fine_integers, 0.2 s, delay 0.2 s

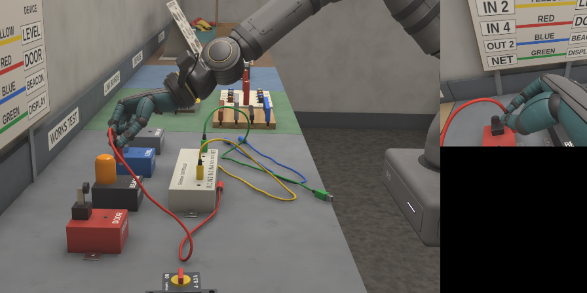R 659 146 1026, 35 66 -67, 88 -47 0, 0, tips 13 33 104, 14 48 105, 5 38 53. Base. Camera 474 1023 1290, 3 -96 -29, -100 -3 1
65914,14614,102582,-21807,-13054,-9663,0,1264,3277,10379,1375,4781,10473,547,3796,5305,0,0,0

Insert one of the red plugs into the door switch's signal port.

67632,17263,96868,-22476,-9360,-12880,0,1363,4343,10007,1526,3759,10047,545,3801,5302,-3,-3,-2
